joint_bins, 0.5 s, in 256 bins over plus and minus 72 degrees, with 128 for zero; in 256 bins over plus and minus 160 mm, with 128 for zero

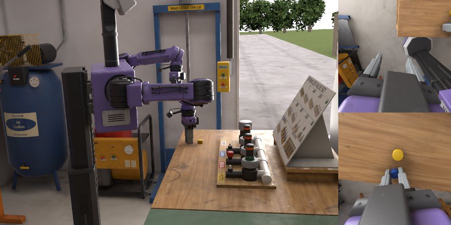R joints 90 12 75 103 -66 -90 117, 386 44 9, 0 0 -100, 1 -100 0, 22. L joints 133 80 61 126 -36 -119 56, 390 310 186, 0 0 -100, -49 -87 0, 69. Torso joints 749. Base. Camera -6 -1608 553, 17 96 -23, 98 -19 -4

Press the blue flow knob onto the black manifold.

135 139 131 134 136 123 127 0 128 128 128 128 127 129 128 187 129 128 128 128
